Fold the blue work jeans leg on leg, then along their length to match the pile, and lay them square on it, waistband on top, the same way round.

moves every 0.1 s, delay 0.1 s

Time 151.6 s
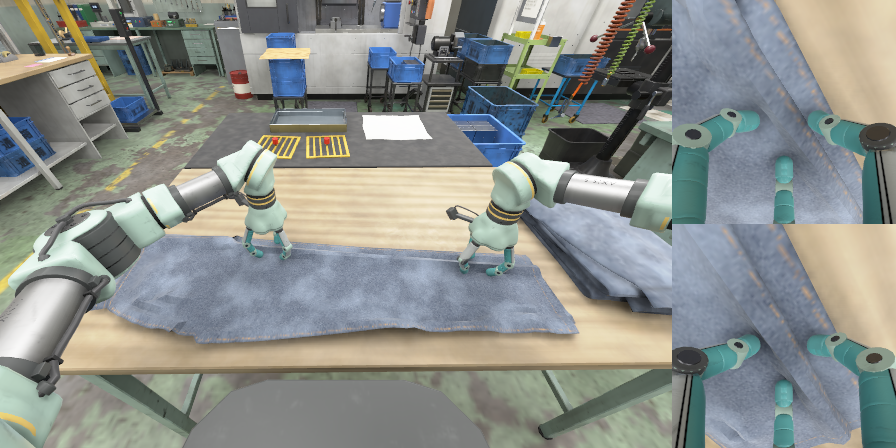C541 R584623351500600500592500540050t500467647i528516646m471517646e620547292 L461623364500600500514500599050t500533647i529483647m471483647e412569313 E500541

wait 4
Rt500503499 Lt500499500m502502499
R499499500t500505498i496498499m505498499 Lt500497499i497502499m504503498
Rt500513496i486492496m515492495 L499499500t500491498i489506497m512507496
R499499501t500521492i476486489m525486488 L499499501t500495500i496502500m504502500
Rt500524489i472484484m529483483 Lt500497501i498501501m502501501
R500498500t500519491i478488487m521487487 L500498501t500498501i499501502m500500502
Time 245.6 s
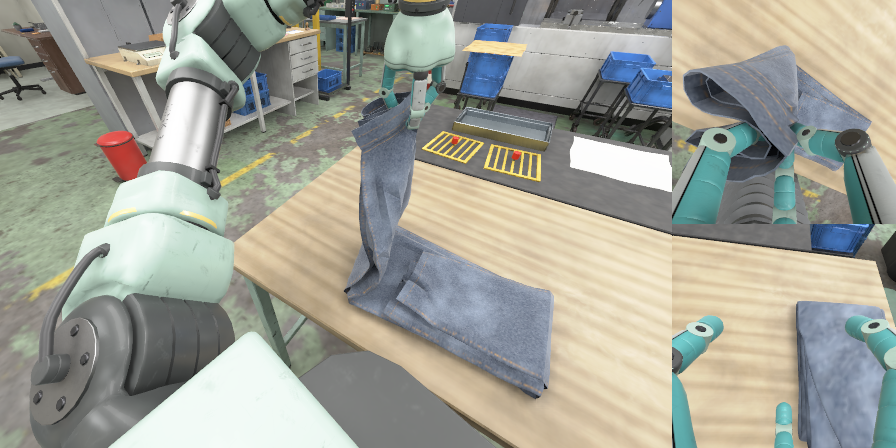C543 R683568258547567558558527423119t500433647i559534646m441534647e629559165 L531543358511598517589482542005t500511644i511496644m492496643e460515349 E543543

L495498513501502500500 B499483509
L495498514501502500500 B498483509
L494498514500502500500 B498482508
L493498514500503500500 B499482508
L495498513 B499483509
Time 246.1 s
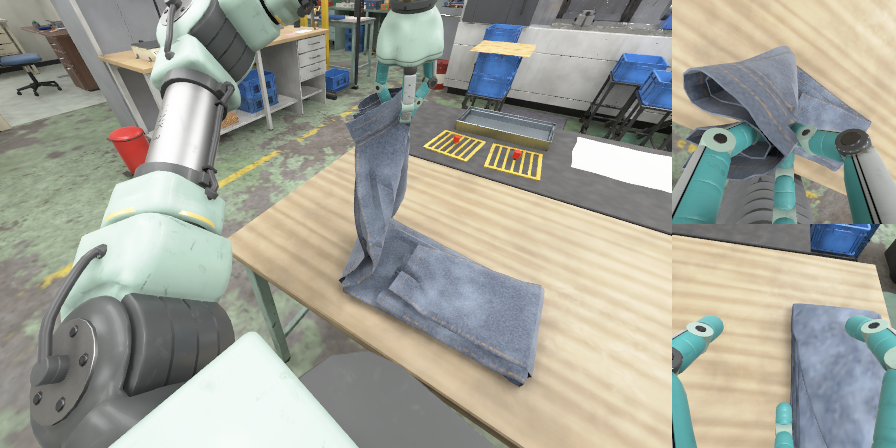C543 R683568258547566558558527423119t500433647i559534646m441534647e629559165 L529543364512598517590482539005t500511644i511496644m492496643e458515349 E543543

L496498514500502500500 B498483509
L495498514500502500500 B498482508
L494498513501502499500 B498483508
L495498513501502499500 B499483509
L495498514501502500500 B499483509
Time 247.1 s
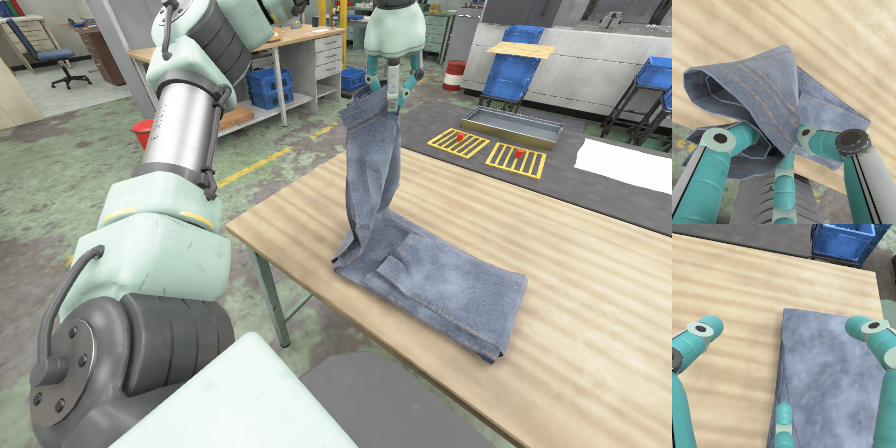C543 R683568258547566558558527423119t500433647i559534646m441534647e629559165 L526543376513598516593482533005t500511644i511496644m492496643e457515350 E543543

L496498511501502500500 B498486507
L496498511501502500500 B499486507
L497498511 B499487506
L497498511500502500500 B499487506
L497498509 B499488506
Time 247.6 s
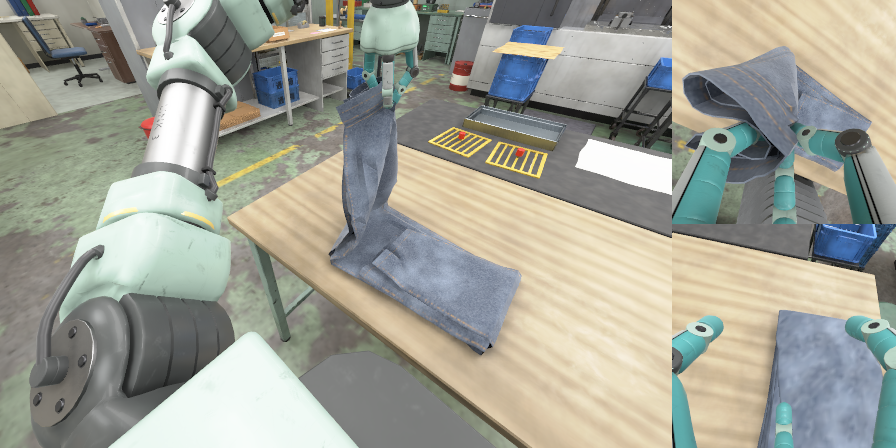C543 R683568258547566558558527423119t500433647i559534646m441534647e629559165 L525543381513598516593482531005t500511644i511496644m492496643e458515349 E543543

L497498508 B499489506
L497498508500501500500 B499490505
L497498508 B499490505
L497498507501502500500 B499491505
L498498506 B499492504
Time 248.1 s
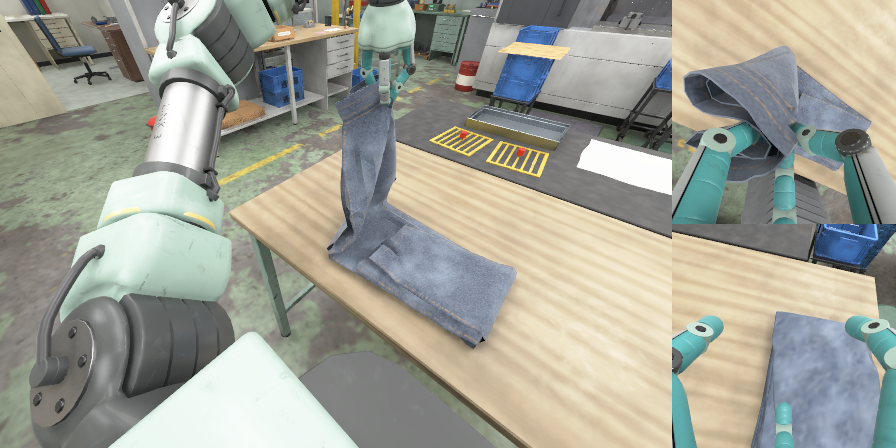C543 R683568258547566558558527423119t500433647i559534646m441534647e629559165 L525543384513598515594483529005t500511644i511496644m492496643e458515349 E543543

L497498506 B499492503
L497498506500501499500 B500493503
L498498504 B500494503
L499499504 B500496502
L498499503 B499497502
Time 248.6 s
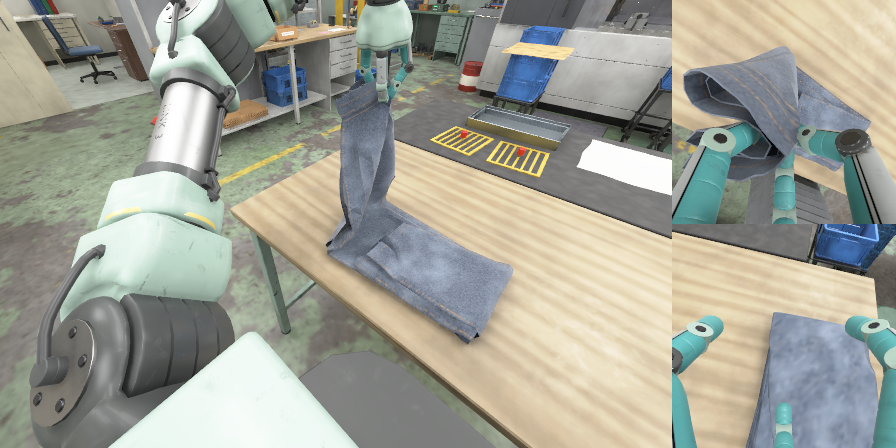C543 R683568258547566558558527423119t500433647i559534646m441534647e629559165 L524543387514598515594482528005t500511644i511496644m492496643e458515350 E543543

B499497502
hold
L498497499
L499498500
hold
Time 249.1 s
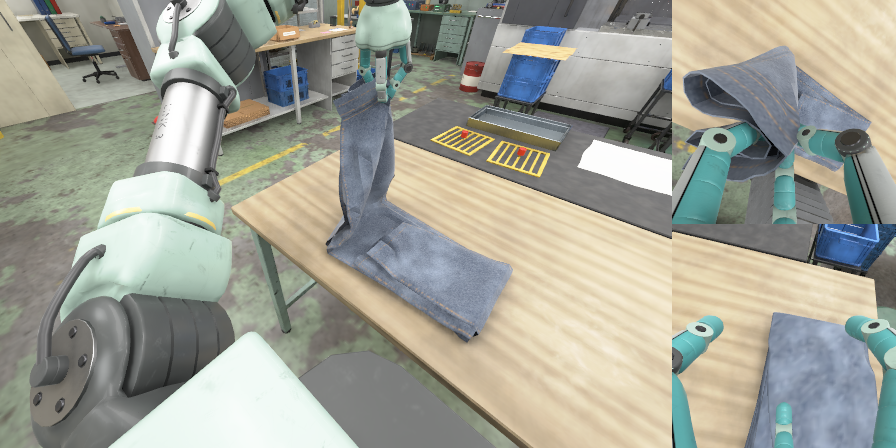C543 R683568258547566558558527423119t500433647i559534646m441534647e629559165 L524543388514598515594482528005t500511644i511496644m492496643e459515350 E543543

hold
hold
hold
hold
hold
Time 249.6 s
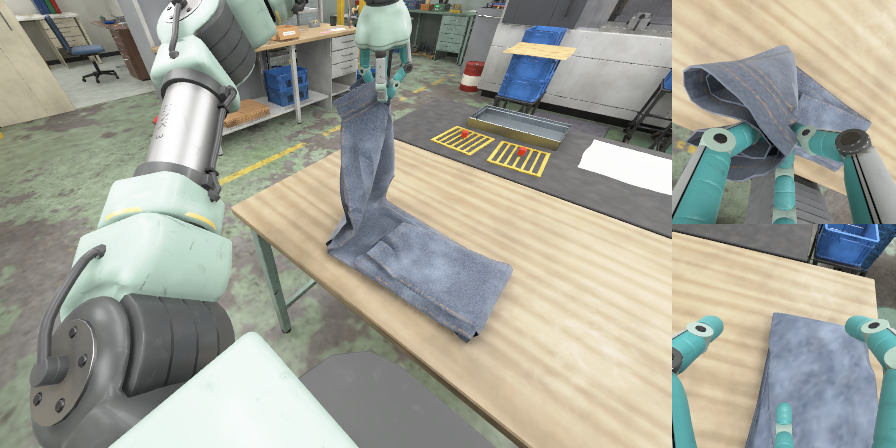C543 R683568258547566558558527423119t500433647i559534646m441534647e629559165 L524543388514598515594482528005t500511644i511496644m492496643e459515349 E543543

E486499
E459497
E430495
E413494
E418495
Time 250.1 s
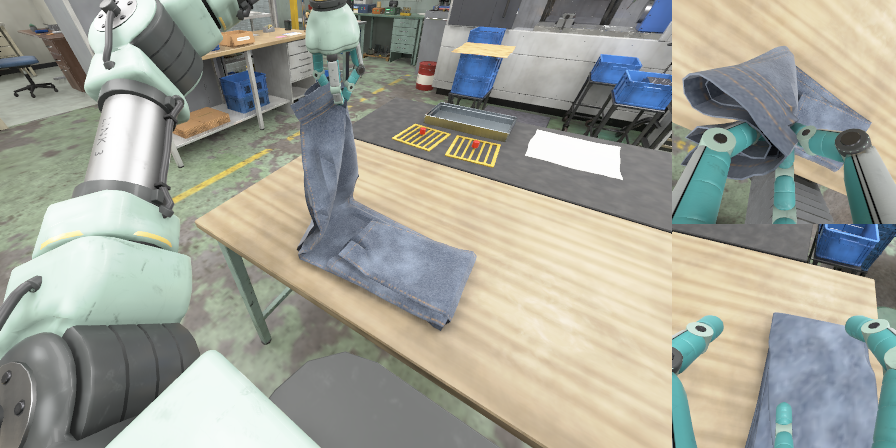C542 R671568299532566567574527438119t500433647i559534646m441534647e640559196 L486543389510598518585482549005t500511644i511496644m492496643e431515336 E530542

E443496
hold
hold
hold
hold
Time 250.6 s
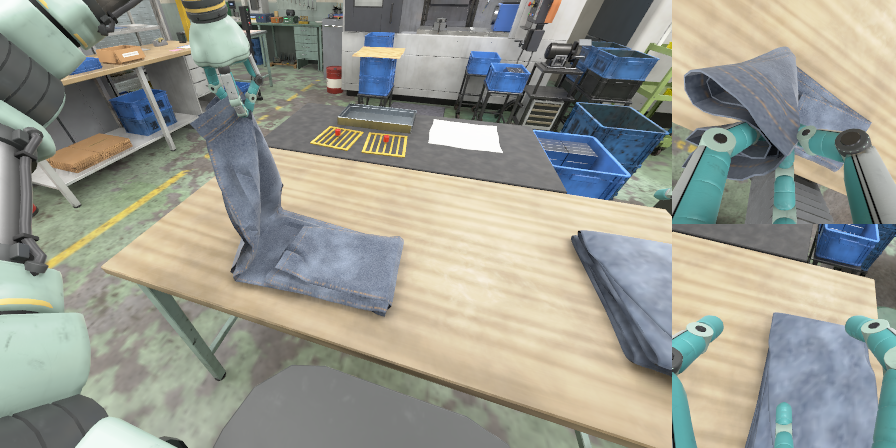C541 R653569331518566572585527454119t500433647i559534646m441534647e643559224 L454544383506598520574482565005t500511644i511496644m492496643e411516321 E518541

hold
hold
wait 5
L500499498
L501499498
L504501497501500501500
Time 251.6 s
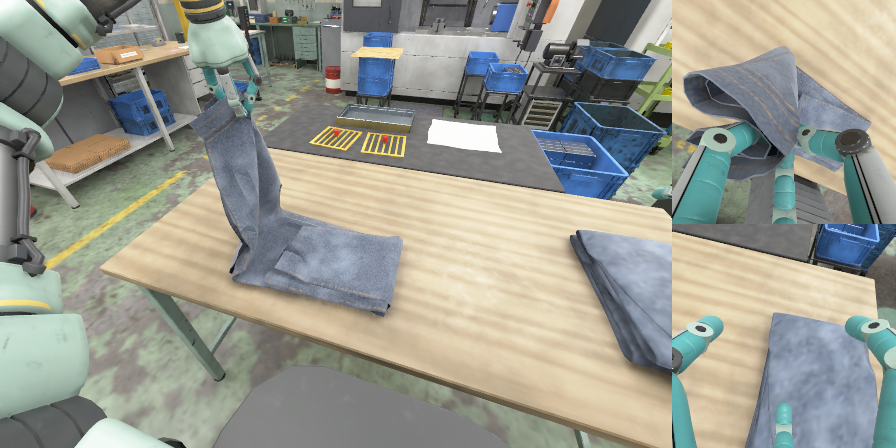C541 R653569331518566572585527454119t500433647i559534646m441534647e643559224 L455544383506598520574482565005t500511644i511496644m492496643e411516321 E518541

L506502496
L510504495501500502500
L512505494501500503500
L515507493502500503500
L517509492502499504500
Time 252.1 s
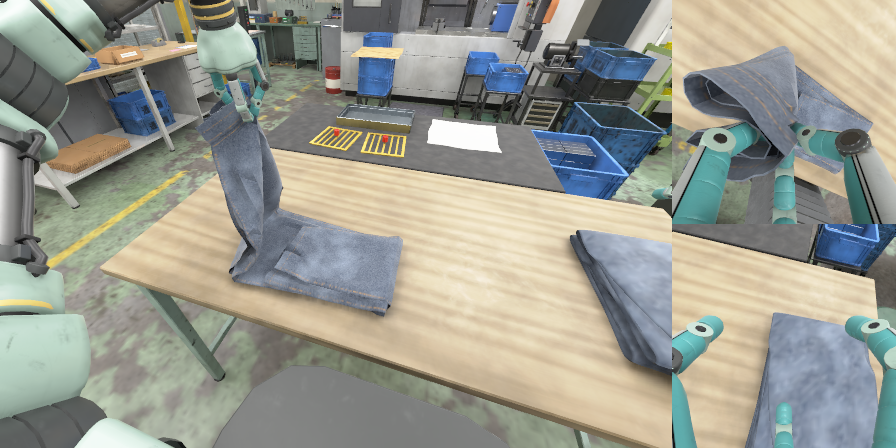C541 R653569331518566572585527454119t500433647i559534646m441534647e643559224 L459546381503598521575483564005t500511644i511496644m492496643e412516321 E518541

L520511491502499504500
L523513491502499505500
L526515490503500505500
L528518489503500506500
L529519488503499506500i473513480
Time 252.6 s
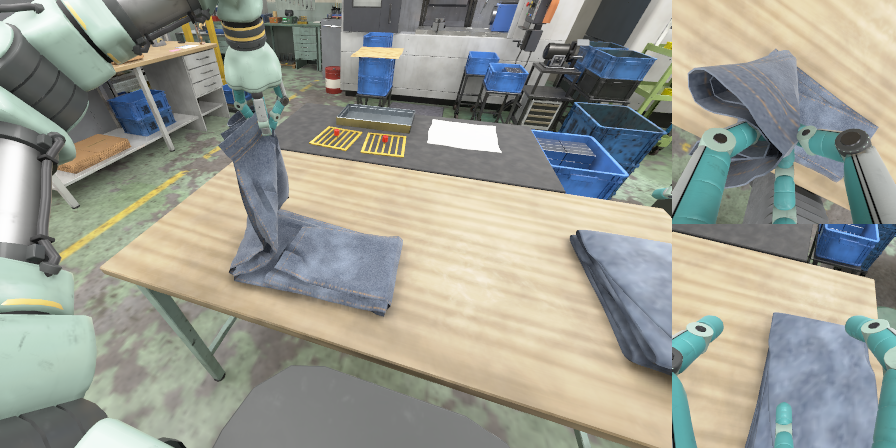C541 R653569331518566572585527454119t500433647i559534646m441534647e643559224 L468552378496597525575486565005t500511644i512496644m492496643e416518324 E518541

L529519488503499506500
L528520488503499506500
L528520489503500506500
L528520489503499506500
L528521489503499506500
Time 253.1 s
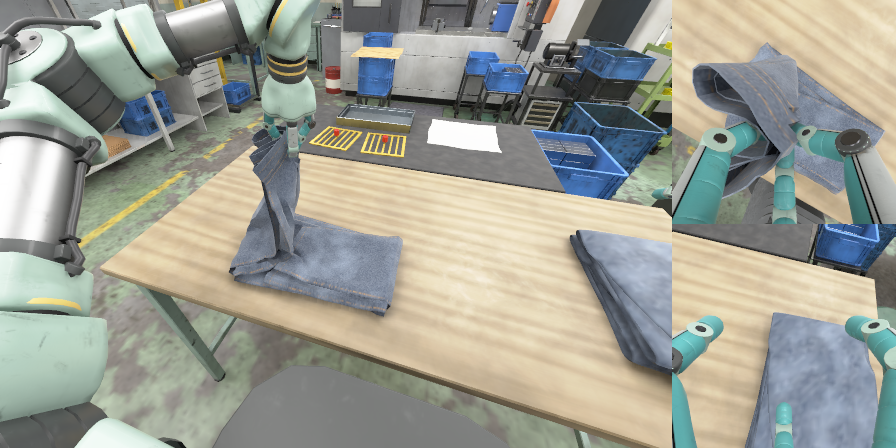C541 R653569331518566572585527454119t500433647i559534646m441534647e643559224 L480561374487595529575490565005t500511644i512496644m492496643e425520328 E518541

L528521489502499506500
L527522490502500505500
L527522490502500505500
L526522490502500505500
L526523490501499506500
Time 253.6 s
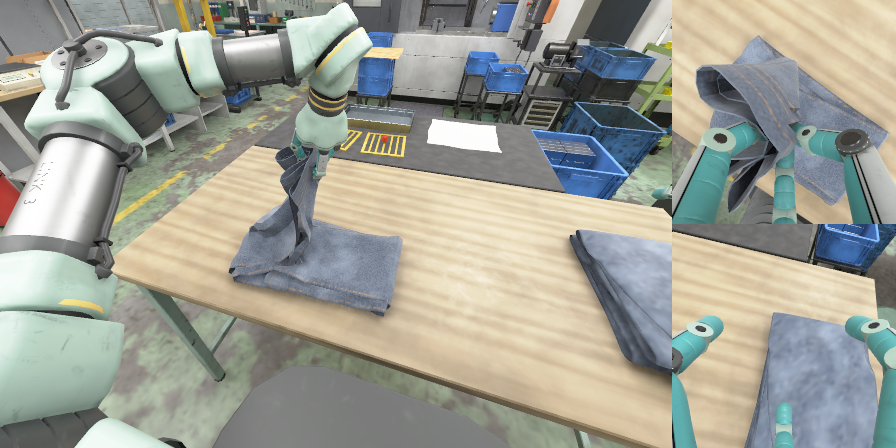C541 R653569331518566572585527454119t500433647i559534646m441534647e642559224 L491570370480593531575494565005t500511644i512496644m492496643e434522331 E518541

L526523490501499506500
L526524490502499506500e536513507
L526524490502499505500e535514506
L525524490502499505500e535515505
L525524490502499505500
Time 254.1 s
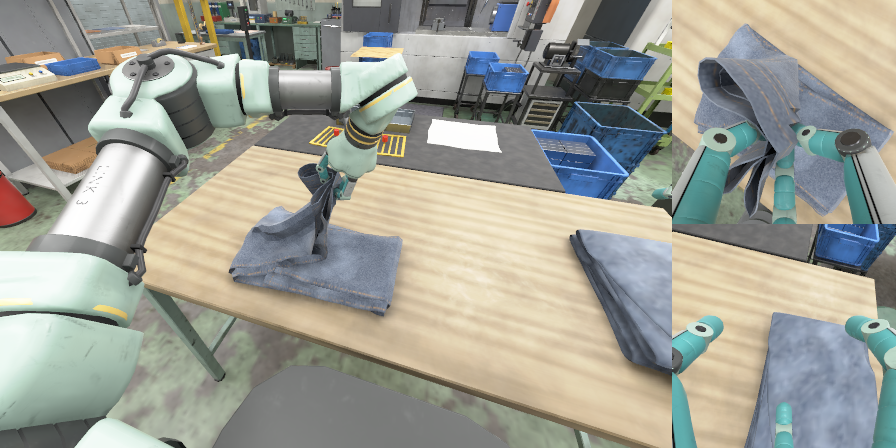C541 R653569331518567572585527454119t500433647i559534646m441534647e642559224 L503581366471590533575499567005t500511644i512496644m492496643e450527334 E518541

L525524490502500506500
L526524491502500506500e540509499
L526524491501500506500e541509497
L525524490501499505500
L525524490500499505500
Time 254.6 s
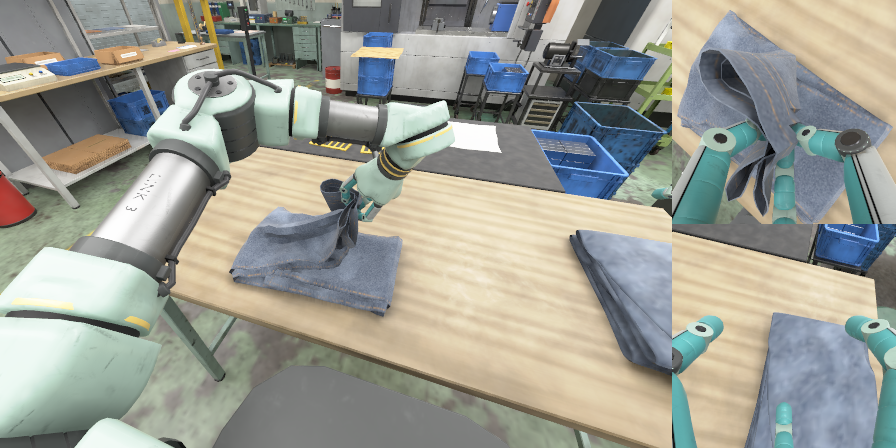C541 R653569331518566573585527454119t500433647i559534646m441534647e642559224 L512591363464587534574504567005t500511644i512496644m492496643e462530334 E518541

L525523491500499505500
L523523491500499504500
L522521492501499504500
L519519492501500504500
L517517493500500503500
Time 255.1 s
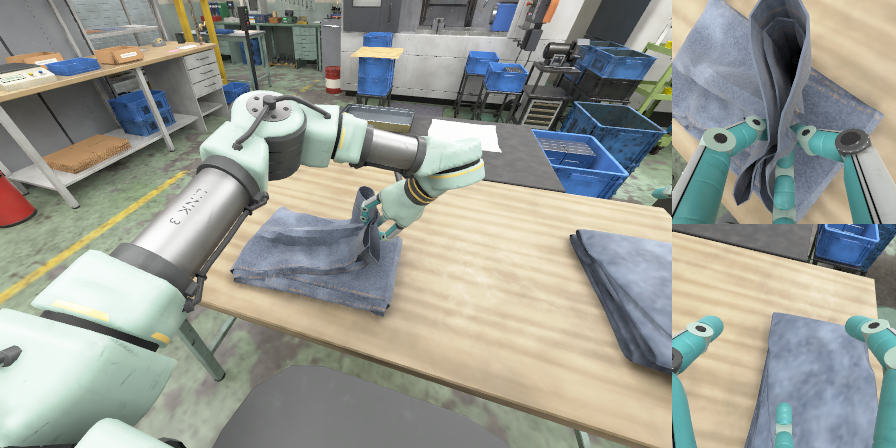C541 R653568331518567572585527454119t500433647i559534646m441534647e642559224 L522601360457584534572509568005t500511644i512496644m492497643e477536332 E518541

L515514494500500503500
L512512495
L510509496500500502500
L507507496
L505504497
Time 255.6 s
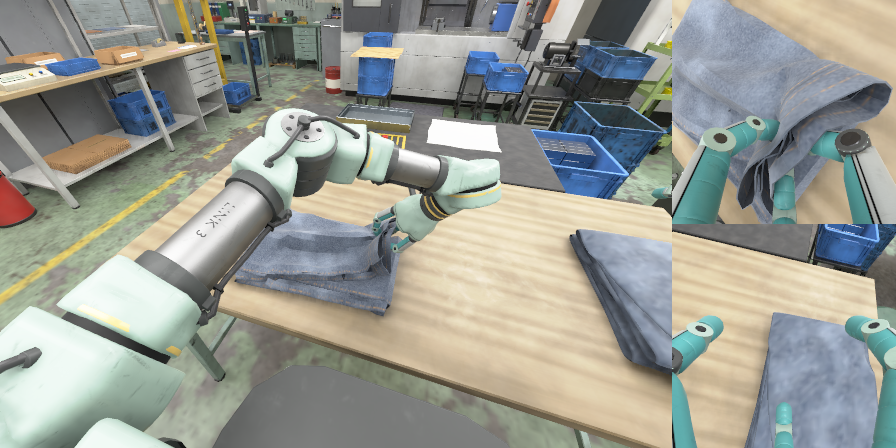C541 R652568331518566572585527454119t500433647i559534646m441534647e642559224 L528607358454582534572512569005t500511644i512496644m493497643e487541329 E518541

L503503497
L501501498501500500500
hold
L499498499
L499498499500500500500
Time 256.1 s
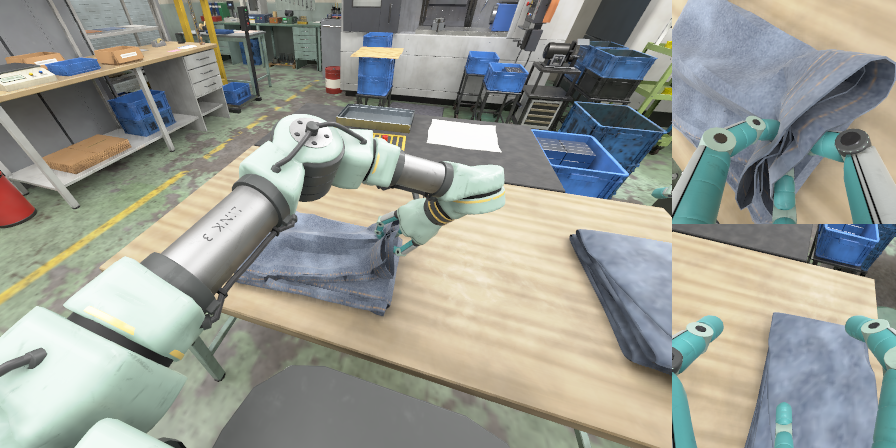C541 R652568331518566573585527454119t500433647i559534646m441534647e642559224 L529608357453582534572512569005t500511644i512496644m493497643e489542328 E518541

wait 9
L499499499500500501500
L500500498
L502503496501500503500
L503505494502500504500
L504506494502500505500
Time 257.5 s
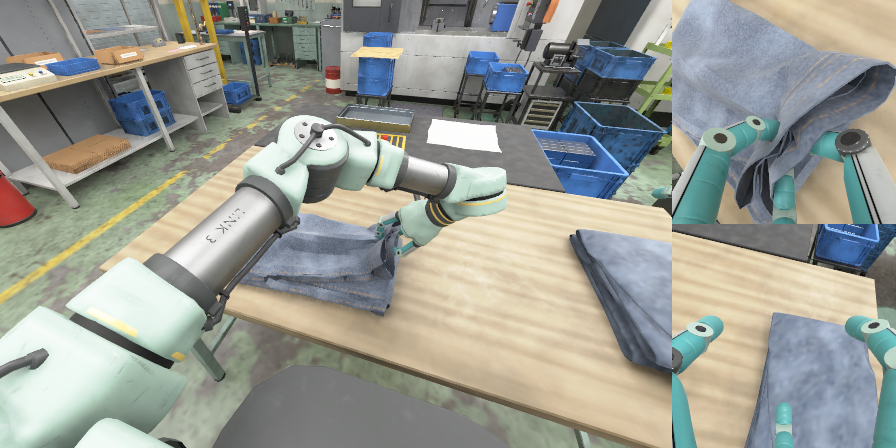C541 R652568331518566573585527454119t500433647i559534646m441534647e642559224 L530609357452580534571514569005t500511644i512496644m493497643e490542328 E518541

L504506494502499505500
L504506494502499505500
L503507493502499505500
L503507493502500505500
L503507494502500505500
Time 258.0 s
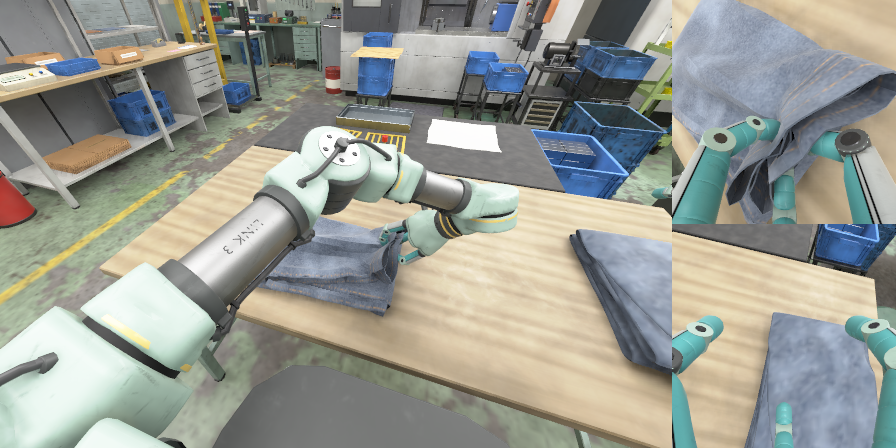C541 R652568331518566572585527454119t500433647i559534646m441534647e642559224 L532613354445575536569517570005t500511644i512496644m493497643e498545324 E518541

L503505495502500504500
L502503496501500503500
hold
hold
L499499498
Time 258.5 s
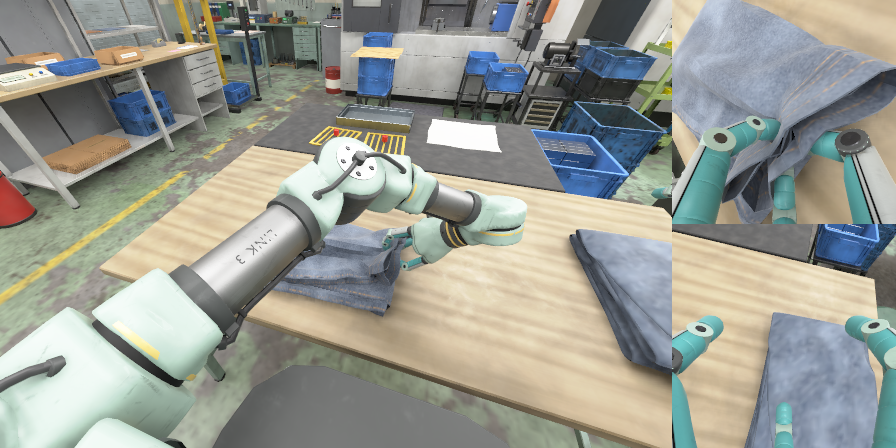C541 R652568331518566573585527454119t500433647i559534646m441534647e642559225 L533614353441572537568519570005t500511644i512496644m493497643e501547321 E518541

hold
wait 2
Lt500483490i475511482m521511484
Lt500494496i486504492m509504494
Lt500509501i503495500m493495502
Lt500515503i510491502m486491504
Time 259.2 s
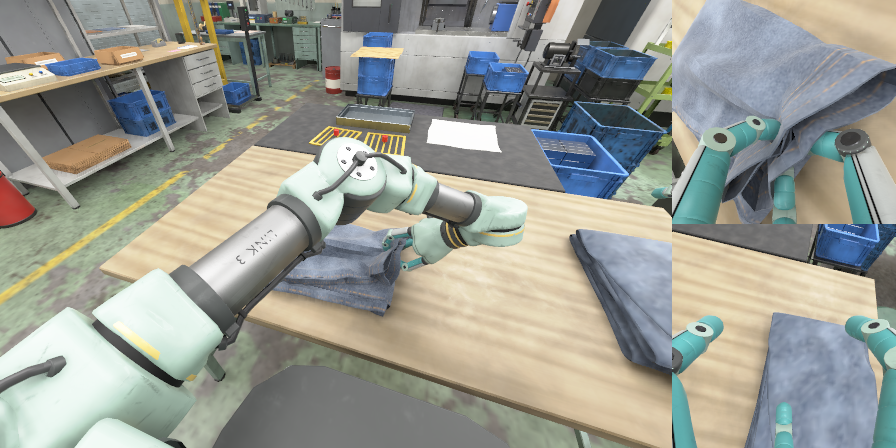C541 R652568331518566573585527454119t500433647i559534646m441534647e642559225 L533615353442572537568519570006t500511644i513496644m492496643e501547321 E518541

Lt500515503i510490502m485490504
Lt500512502i509492502m488492503
Li504498501m496497501
Lt500501500i501500500
Lt500507500i507497500m494496500
